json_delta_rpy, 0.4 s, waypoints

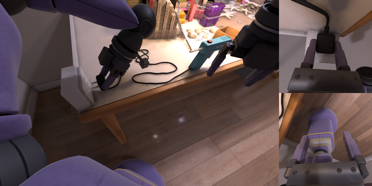R 403 -92 111, 0 0 -100, 0 -100 0, 68. L 320 207 49, -47 46 -75, -70 -71 0, 35. Camera 166 28 289, 52 22 -82, 39 -92 0

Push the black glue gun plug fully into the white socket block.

{"right": {"position": {"x": 0.0, "y": 0.1, "z": 0.0}, "rotation": {"roll": -0.1, "pitch": 0.0, "yaw": 0.0}}, "left": {"position": {"x": -7.2, "y": 8.5, "z": -0.8}, "rotation": {"roll": 0.3, "pitch": 0.7, "yaw": -0.5}, "grip": 0.37}}
